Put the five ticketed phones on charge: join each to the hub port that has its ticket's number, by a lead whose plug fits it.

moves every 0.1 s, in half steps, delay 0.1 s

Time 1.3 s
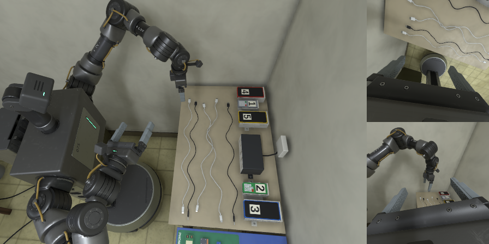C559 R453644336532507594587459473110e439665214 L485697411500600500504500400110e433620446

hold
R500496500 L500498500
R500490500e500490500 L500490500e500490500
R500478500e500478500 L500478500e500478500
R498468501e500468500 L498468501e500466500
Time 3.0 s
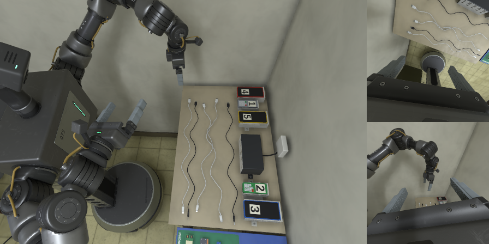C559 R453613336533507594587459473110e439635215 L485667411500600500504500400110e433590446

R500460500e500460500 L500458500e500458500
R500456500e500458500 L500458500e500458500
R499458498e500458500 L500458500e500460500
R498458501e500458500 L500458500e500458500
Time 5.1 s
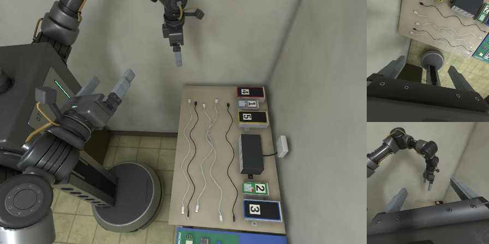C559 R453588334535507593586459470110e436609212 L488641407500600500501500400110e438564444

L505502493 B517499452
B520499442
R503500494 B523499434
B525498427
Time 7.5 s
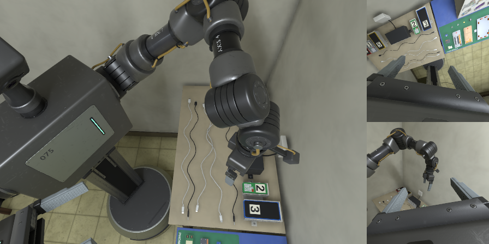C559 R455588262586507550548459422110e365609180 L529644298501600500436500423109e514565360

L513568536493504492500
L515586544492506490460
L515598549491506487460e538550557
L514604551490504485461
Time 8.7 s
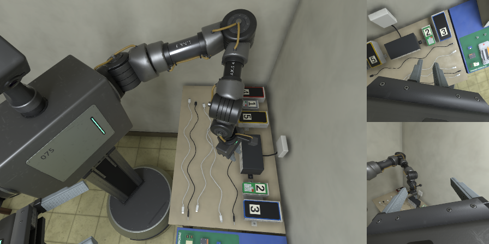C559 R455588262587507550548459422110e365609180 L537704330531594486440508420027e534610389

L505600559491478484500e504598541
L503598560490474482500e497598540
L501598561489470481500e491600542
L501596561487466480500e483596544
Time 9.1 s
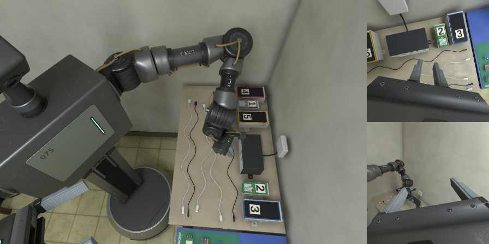C559 R455588262587507550548459422110e365609180 L538725342544589487457509410027e534630397

L499594560485462481500e476594547
L497582557486462483500e471586548
L496568550487466484500e470568549
L496546534489476488500e474544539
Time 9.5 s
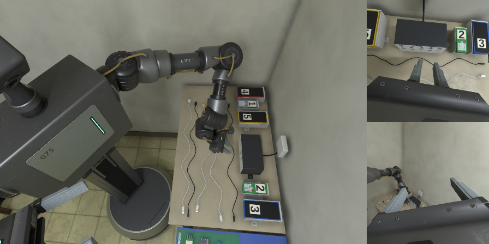C559 R455588262586507550548459422110e365609180 L537742354558581493482503402027e528647406

L497526520491484491500e480524529
L498510505495492496500
L500502500
hold
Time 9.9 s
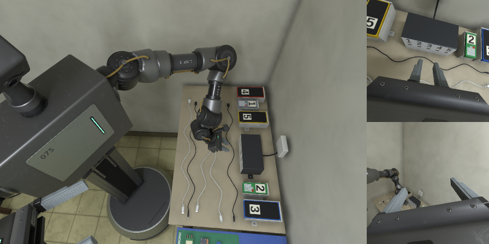C559 R455588262587507550548459422110e365609180 L537746357561579495490501400027e526651410

hold
hold
hold
L501502511500494500500
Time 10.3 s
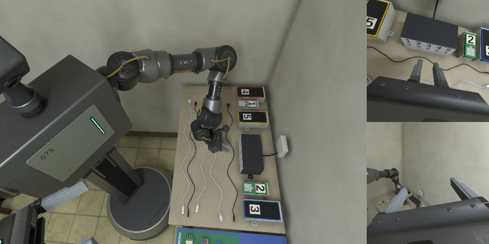C559 R455588262586507550548459422110e365609180 L537746357561579494490500400027e526651410

L504504520500488500500e492514511
L507504530500484500500e485520519
L508506539500480500500e482524521
L506506540500478500500e472536529
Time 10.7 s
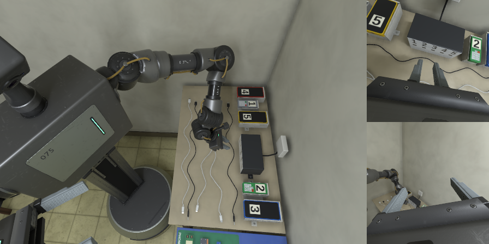C559 R455588262586507550548459422110e365609180 L538747362562579501501500400027e523654413

L507506537500478500500e456552540
L508506539500478500500e444560549
L508506539501480497500e440562544
L509504538501480497500e440560537
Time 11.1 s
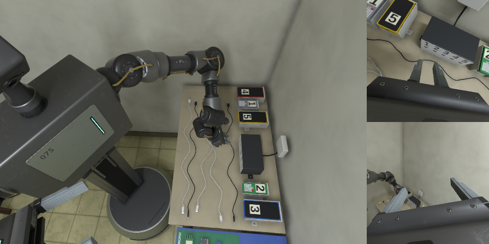C559 R455588262586507550548459422110e365609180 L540748370561579510516500401027e513666422

L508504536500480500500e440558528
L509504538499478498500e436558521
L512506546501472497500e428572514
L513508557501468497500e419578506
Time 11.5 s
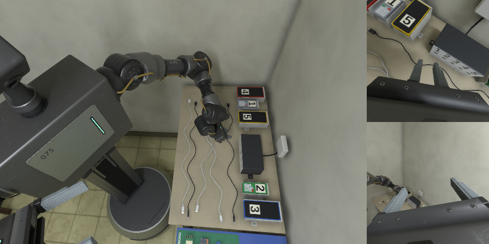C559 R455588262586507550548459422110e365609180 L542749379558579520532500405027e500678427

L512508564502466499500e424572498
L511510562501466497500e430564493
L511508558501466497500e426564486
L511508558502466499500e431558483
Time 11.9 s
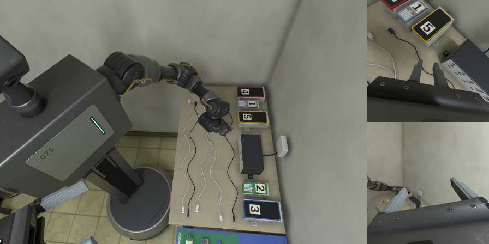C559 R455588262586507550548459422110e365609180 L544751392552578534554501416027e484692427

L511510569502460499500e443542483
L513512582501452497500e458530489
L515512590501448497500e469520494
L517512589501448497500e482510496
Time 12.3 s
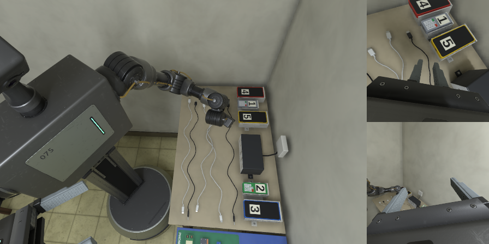C559 R455588262586507550548459422110e365609180 L546754409538578549578501437027e474699424

L517512589501448497500
L516512587501448497500
L514516579501452497500
L512522568501456497500
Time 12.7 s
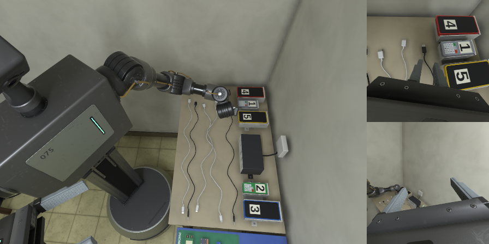C559 R455588262587507550548459422110e365609180 L548757428518578560595501470027e476699423

L508526553501464497500
L505530538501472497500
L504524523501482497500
L503516514502490499500
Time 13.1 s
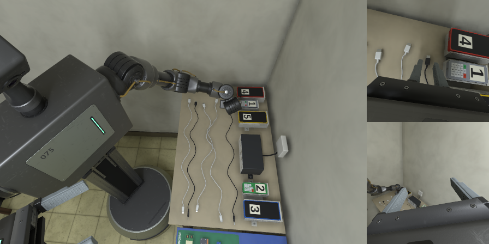C559 R455588262587507550548459422110e365609180 L549763437506577564600500491027e482696423

L502506504500496500500
hold
L500500500
hold
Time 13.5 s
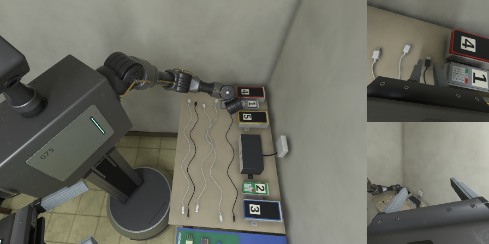C559 R455588262587507550548459422110e365609180 L549764437504577564600500493027e483696423

hold
L500502500
L501508502
L503516505
L502522508
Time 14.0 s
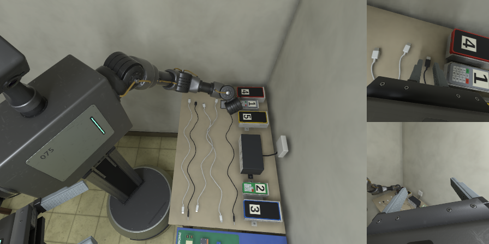C559 R455588262587507550548459422110e365609180 L549766438504577564600500493027e483695424

L503528510
L503528510
L502522508
L500514504
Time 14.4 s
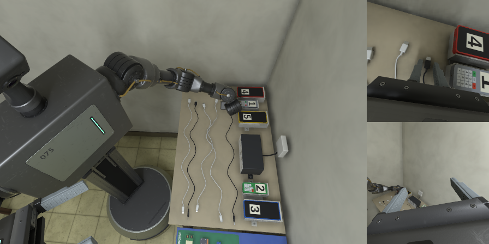C559 R455588262587507550548459422110e365609180 L550771440504577564600501493027e486693424

hold
L500502500
hold
hold
L500500500500500500473
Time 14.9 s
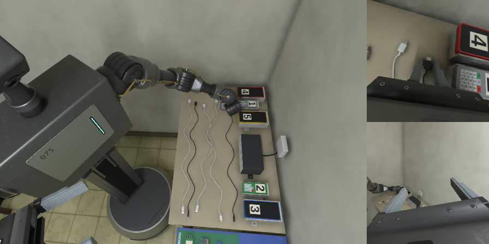C559 R455588262587507550548459422110e365609180 L550773440504577564600500493027e486693424

hold
hold
hold
hold
hold
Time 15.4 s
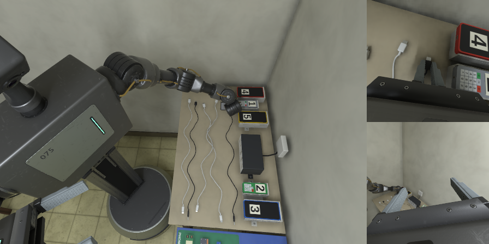C559 R455588262587507550548459422110e365609180 L550773440504577564600500493015e486693424

hold
L500494500
L500488500500502500500
L501474493500508500500e477506512
L500458487500514500500e465510515
L499446473500522500500e461510517
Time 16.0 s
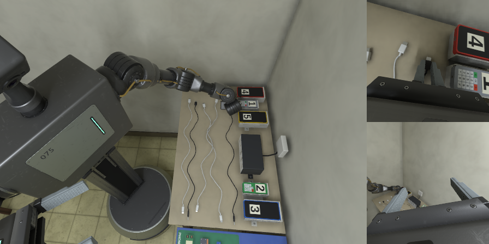C559 R455588262586507550548459422110e365609180 L550769439507577563599500489015e482694425

L501442461500530500500e464510517
L501452443500540500500
L503466430502546499500
L502480419502552499500
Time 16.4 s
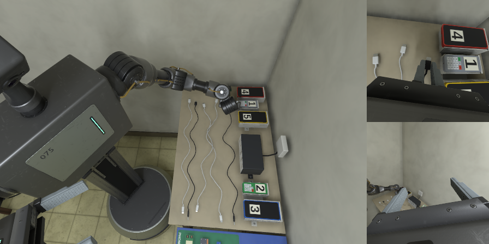C559 R455588262587507550548459422110e365609180 L550758430522577560594500465015e475695429

L501490415500554500500
L500496413498556501500
L501498410498556501500
L499498410498556501500e562428530
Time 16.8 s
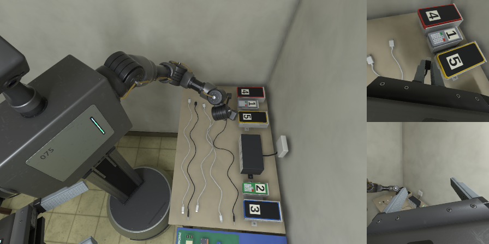C559 R455588262587507550548459422110e365609180 L551756412544577547574500432015e480686436

L498498408499556503500e574424519
L498498408499556503500e576426509
L496500409498556501500e566436500
L493498413498556501500e552450495
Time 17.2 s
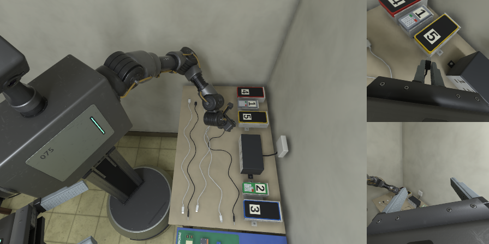C559 R455588262587507550548459422110e365609180 L550756393558577527542501409015e494673438

L493496413498556501500e540466490
L493496417500552500500
L495496425499546498500
L496496443499536498500
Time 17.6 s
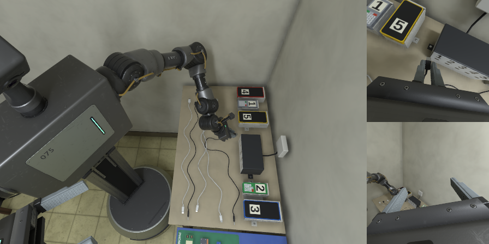C559 R455588262587507550548459422110e365609180 L548755376563577504506501400015e500669436

L499498464500524500500
L499500482500512500500
hold
hold
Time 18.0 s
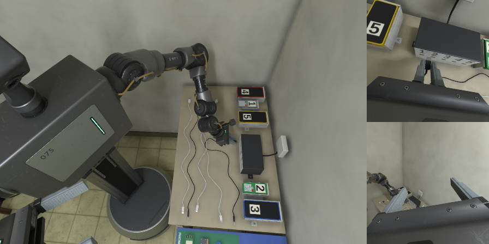C559 R455588262587507550548459422110e365609180 L548755368563577494491500400015e501669435

hold
L501506497
L501516493
L500524488
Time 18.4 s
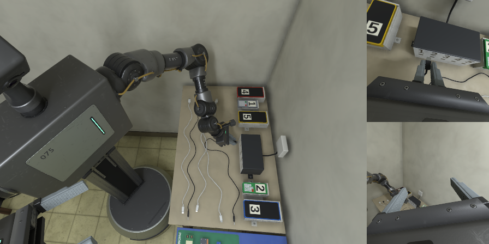C559 R455588262587507550548459422110e365609180 L548756368564577494491500400015e500670434

L501526486
L503526489
L503522489
L505514493
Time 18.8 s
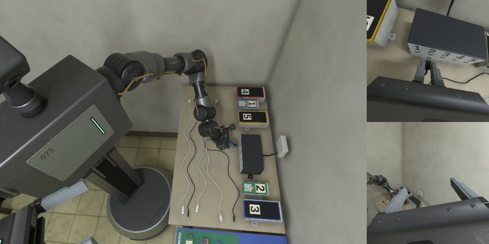C559 R455588262587507550548459422110e365609180 L549762365564577494491500400015e499675431

L507506496
L509502500
L511500499
L512500498
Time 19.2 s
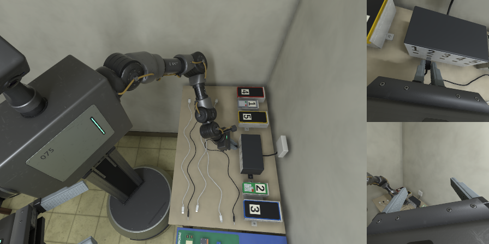C559 R455588262587507550548459422110e365609180 L551763365564577494491500400015e499676430

L513498500
L513500500
L518500499
L522500499
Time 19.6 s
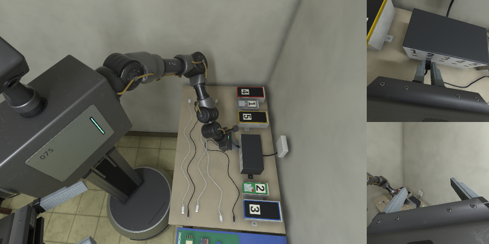C559 R455588262587507550548459422110e365609180 L552763365563577494490500400015e500676430

L524500498
L524500498
hold
hold
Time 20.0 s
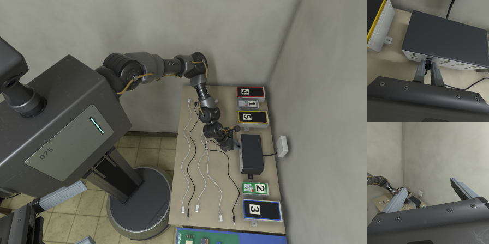C559 R454588262587507550548459422110e365609180 L553763365563578494490501400015e500676429

hold
L509500500
L504500500
L500500500499500498500
L496500500
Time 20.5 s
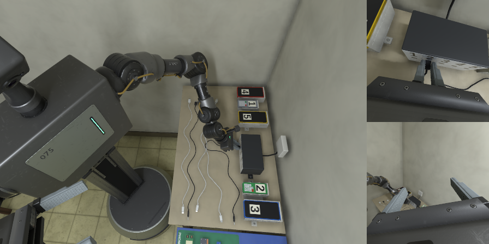C559 R455588262587507550548459422110e365609180 L553763365563577494491500400015e500676429

hold
hold
hold
L496500500500500500510
L496500500500500500508
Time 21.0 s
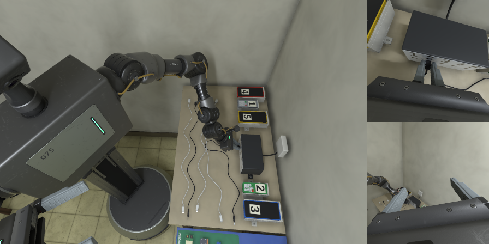C559 R455588262587507550548459422110e365609180 L553763365564577494490500400015e500676429

hold
hold
L500496500
L498490501
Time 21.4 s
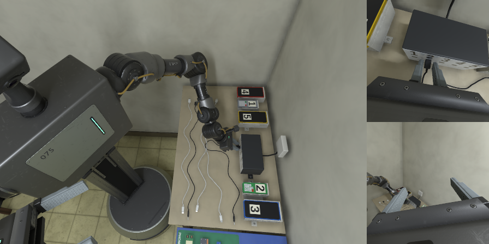C559 R455588262586507550548459422110e365609180 L553763365564577494490500400023e500676430

L493480499e508482507
L488468495500502500500
L486454483499510498500
L484444466499520494500
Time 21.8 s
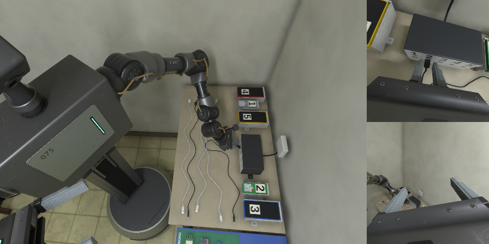C559 R455588262587507550548459422110e365609180 L551757364564577493489500401023e501672432

L484440442497532490500
L486444421496544489500
L488454402495550487500
L486470391493554488500
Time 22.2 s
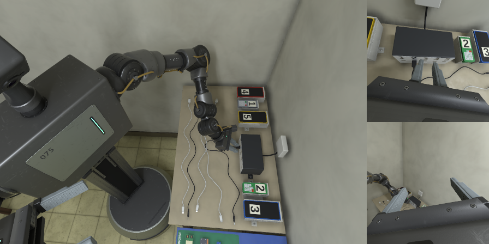C559 R455588262587507550548459422110e365609180 L548746351565572475464500407023e503670432

L485484385493554492500
L485492381494554494500
L484496379495554496500
L481500378496556497500e530518443
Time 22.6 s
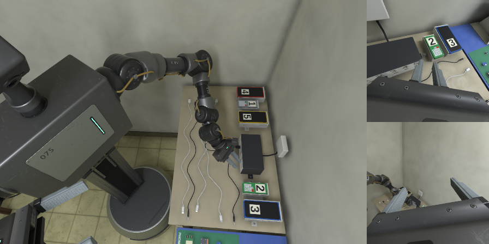C559 R455588262587507550548459422110e365609180 L545742327554567449432500427023e506675424

L482506384499556498500e534514433
L483518389503554501500
L482534396509554504500
L485550406515552506500
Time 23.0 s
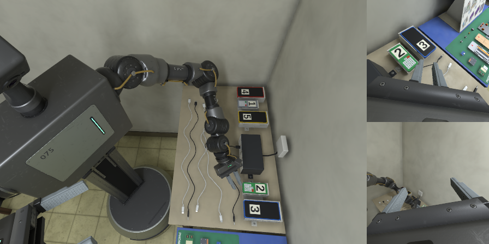C559 R455588262587507550548459422110e365609180 L541745302531567432409501459023e513679407

L489558417516548505500
L488562427516544505500
L491560441511538503500
L492550456507530501500
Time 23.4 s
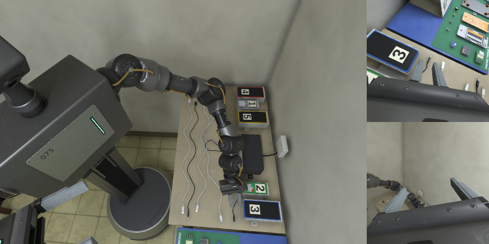C559 R455588262587507550548459422110e365609180 L538757285506574433400500492023e517682385

L494538472504522500500
L497522481503514501500
L498514492
L501504497500502500500
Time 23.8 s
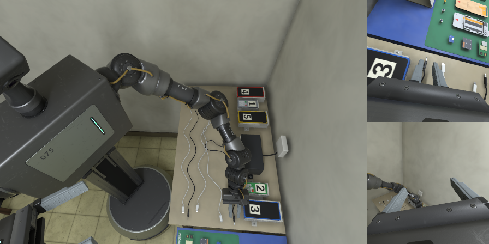C559 R455588262587507550548459422110e365609180 L537764280496576435400500506023e517682375

hold
hold
hold
L500506500500500500496
L499510498
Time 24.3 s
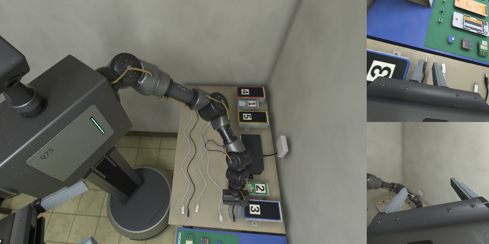C559 R455588262587507550548459422110e365609180 L537765280495576435400500507023e517683375

L500518496
L502524495
L503528496
L503526496500502500500
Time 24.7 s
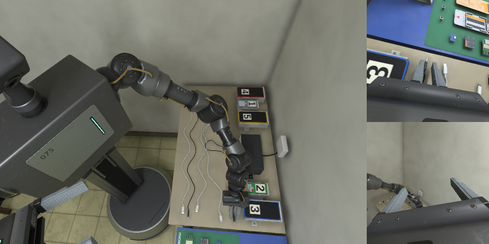C559 R455588262587507550548459422110e365609180 L538769279495576435400500507019e516685371

L503520496
L503512496
hold
hold
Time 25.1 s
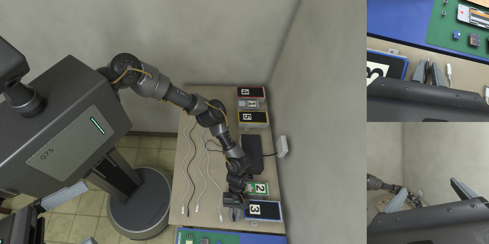C559 R455588262587507550548459422110e365609180 L538773278495576435400500508019e515686368

hold
L500500500500500500481
hold
hold
hold
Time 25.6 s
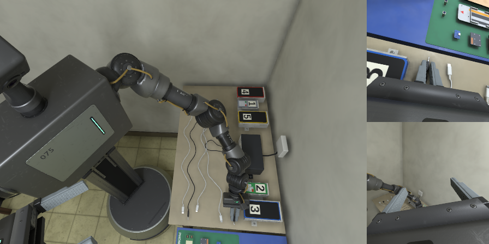C559 R455588262587507550548459422110e365609180 L538773278495576435400500508007e515686368

L501498502
L501492502500498500500
L500478504500494500500
L499462510500488500500
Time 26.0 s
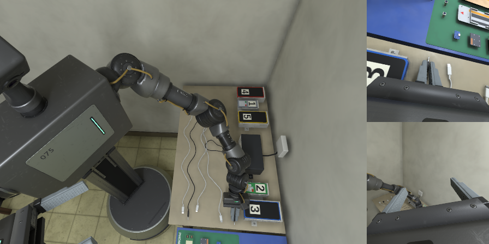C559 R455588262587507550548459422110e365609180 L538771278496576435400500506007e515685370

L499448519500482500500e510486560
L500438530499472498500e509484575
L500440537497464499500
L501448540495456498500
